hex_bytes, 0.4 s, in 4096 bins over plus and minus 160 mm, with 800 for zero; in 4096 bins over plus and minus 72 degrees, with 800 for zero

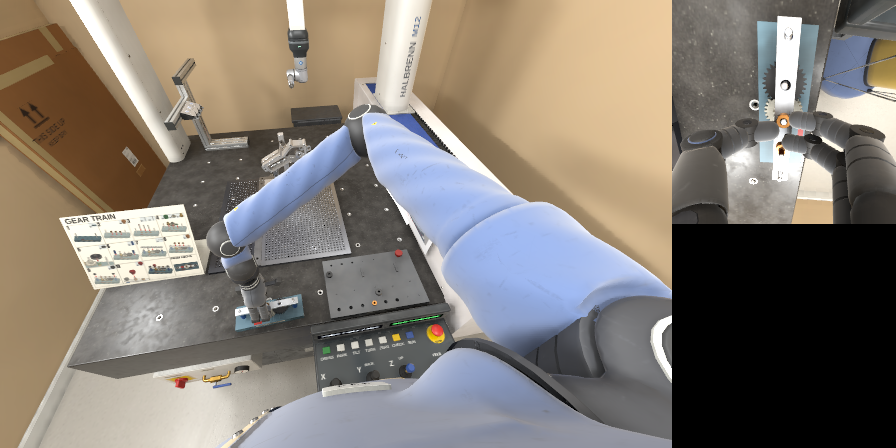R -250 806 325, 0 100 0, 21 0 -98, 6, tips 0 -17 159, 15 15 160, -15 9 159. Base. Camera 875, 0 75 66, 100 0 0

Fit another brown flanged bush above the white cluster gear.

7FB7F9802800800800E8E8007A581280085B80F800846800800800800
